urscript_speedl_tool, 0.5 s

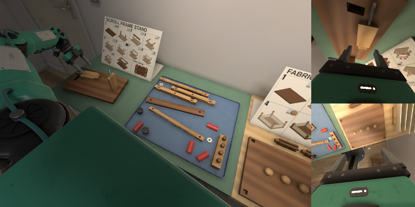R 500 264 62, 0 100 0, 80 0 -60, 110. L -429 559 697, 47 87 -14, 26 1 96, 70. Base. Head 37 53. Camera 652, 0 80 60, 100 0 0

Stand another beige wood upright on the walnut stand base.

speedl(in_tool([0.000, 0.000, 0.000, 0.00, 0.00, 0.00]), a=5) # right
rq_move(0) # right
speedl(in_tool([0.020, 0.003, 0.027, 0.01, 0.00, 0.01]), a=5) # left
rq_move(93) # left
set_base([0.000, 0.000, 0.000])
set_head([0.00, 0.00])
